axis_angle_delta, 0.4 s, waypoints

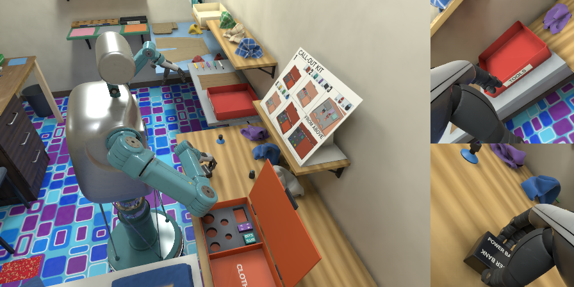R 388 -76 31, 0 0 -100, 98 18 0, 41, tips 15 17 124, 21 73 125, 4 73 125. L 372 429 256, 0 0 -100, -100 0 0, 96, tips 15 12 123, 21 -106 124, 4 -106 125. Base. Camera 129 -948 1012, 25 70 -66, 94 -34 0

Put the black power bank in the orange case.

right position: 0.6 -0.9 4.2; rotation: -0.13 -0.99 -0.05 0.3; gripper: 2.6; thumb: 0.0 1.4 -0.3; index: 0.0 -0.8 -0.2; middle: 0.0 -0.5 -0.2
left position: 0.0 0.0 0.0
base: 0.0 0.0 0.0
